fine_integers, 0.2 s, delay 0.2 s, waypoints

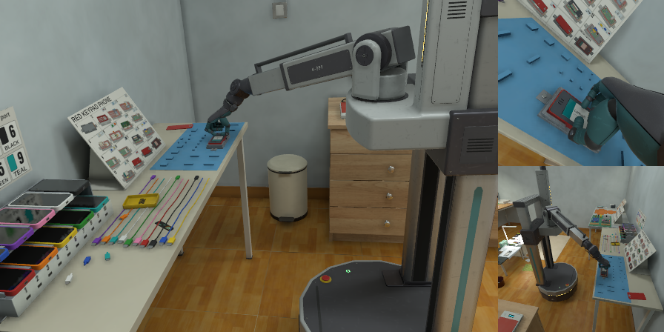R 624 -405 813, 0 -1 -100, 99 -10 0, 5, tips 18 30 103, 18 63 104, 6 36 86, -9 31 78, -18 32 69. Base. Camera 306 1245 1405, 11 -91 -40, -99 -9 -7
62428,-40526,81287,23286,21046,-131,453,1769,2981,10317,1843,6305,10366,643,3563,8550,-877,3117,7757,-1792,3183,6925,0,0,0

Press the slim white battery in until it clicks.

62400,-40476,79847,23279,21041,28,716,1752,2908,10420,1703,6626,10524,571,3571,8698,-906,3174,7796,-1818,3246,7099,-3,6,-4
